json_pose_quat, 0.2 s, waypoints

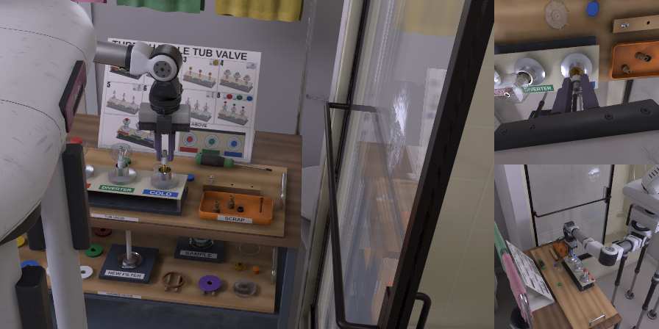R 569 -296 982, 0 1 -100, -3 -100 -1, 16. Base. Camera -644 -339 1700, 85 -10 -52, -8 -99 7
{"arm": {"position": [0.569, -0.296, 0.982], "rotation": [0.003, -1.000, 0.013, 0.002], "gripper": 0.016}, "base": [0.000, 0.000, 0.000]}

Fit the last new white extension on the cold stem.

{"arm": {"position": [0.569, -0.296, 0.976], "gripper": 0.012}}
